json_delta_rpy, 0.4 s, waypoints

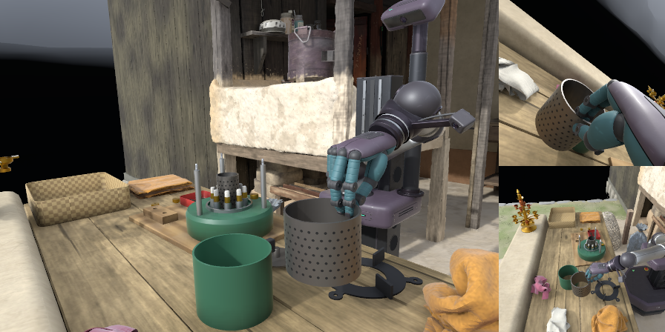R 688 389 178, 35 -7 -93, 92 -17 36, 0, tips 15 41 123, 24 52 125, 7 52 125, -10 41 57, -22 41 51. Base. Camera 1136 675 347, -64 -74 -19, -75 66 -4

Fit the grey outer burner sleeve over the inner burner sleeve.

{"arm": {"position": {"x": -23.6, "y": -72.4, "z": 90.0}, "rotation": {"roll": 0.2, "pitch": 0.7, "yaw": 0.8}, "thumb": {"thumb_x": 8.8, "thumb_y": 44.4, "thumb_z": -31.2}, "index": {"index_x": -7.5, "index_y": -25.9, "index_z": -15.1}, "middle": {"middle_x": -3.1, "middle_y": -25.2, "middle_z": -17.3}, "ring": {"ring_x": 0.5, "ring_y": -0.4, "ring_z": 0.2}, "little": {"little_x": 0.3, "little_y": 0.2, "little_z": -0.5}}, "base": {"forward": -0.5, "left": 0.2, "turn_left": 0.0}}
